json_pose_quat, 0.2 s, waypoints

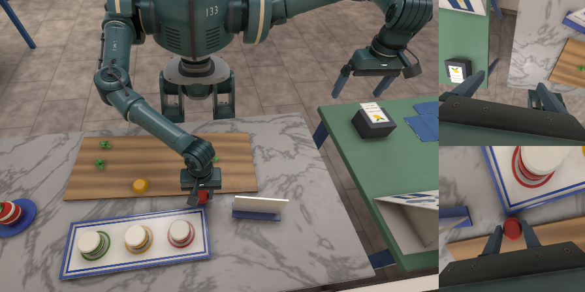R 571 12 898, 7 0 -100, -1 -100 0, 40. L 400 448 1149, 0 0 -100, 0 -100 0, 110. Base. Camera 870 27 1585, -57 6 -82, 6 100 3
{"right": {"position": [0.571, 0.012, 0.898], "rotation": [0.002, -0.999, 0.003, -0.035], "gripper": 0.040}, "left": {"position": [0.400, 0.448, 1.149], "rotation": [0.000, 1.000, 0.000, 0.000], "gripper": 0.110}, "base": [0.000, 0.000, 0.000]}

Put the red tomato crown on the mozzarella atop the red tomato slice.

{"right": {"position": [0.571, 0.012, 0.909], "gripper": 0.039}}
